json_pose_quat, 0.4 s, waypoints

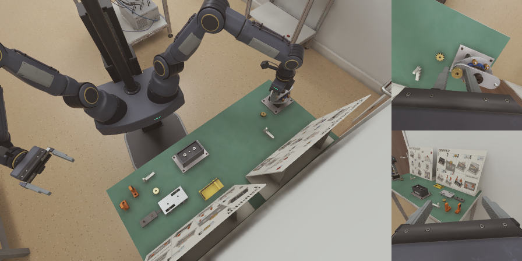R 406 -313 213, 68 71 -20, 73 -67 11, 110. L 385 576 101, 0 0 -100, -50 87 0, 35. Base. Camera 777 53 890, -43 15 -89, 41 91 -4
{"right": {"position": [0.406, -0.313, 0.213], "rotation": [0.216, -0.694, -0.343, -0.595], "gripper": 0.110}, "left": {"position": [0.385, 0.576, 0.101], "rotation": [0.000, -0.256, 0.967, 0.002], "gripper": 0.035}, "base": [0.000, 0.000, 0.000]}

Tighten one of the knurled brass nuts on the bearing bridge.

{"left": {"rotation": [0.000, -0.651, 0.759, -0.002]}}
